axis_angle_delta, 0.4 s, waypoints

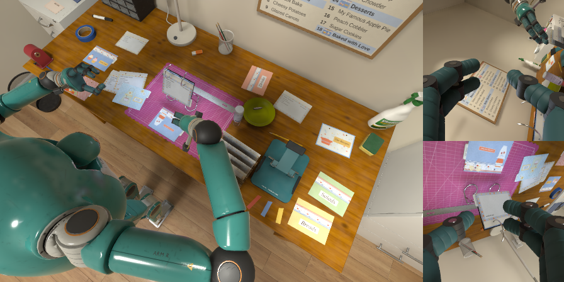R 427 -196 283, 25 59 -76, -38 79 49, 32, tips 0 -31 146, 12 19 147, -12 19 147. L 363 121 360, 34 -90 27, -21 -35 -91, 30, tips 0 24 145, 12 -23 147, -12 -23 147. Base. Camera 212 -457 948, 28 20 -94, 54 -84 -1

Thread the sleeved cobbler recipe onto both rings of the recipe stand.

right position: -0.4 -4.9 0.0; rotation: -0.75 -0.27 0.61 22.3; gripper: 1.9; thumb: 0.0 1.1 0.0; index: 0.0 -0.5 -0.1; middle: 0.0 -0.5 -0.1
left position: 1.2 -5.1 -0.3; rotation: 0.21 0.03 0.98 10.0; gripper: 2.9; index: 0.0 0.0 0.0; middle: 0.0 0.0 0.0
base: 0.0 0.0 0.0
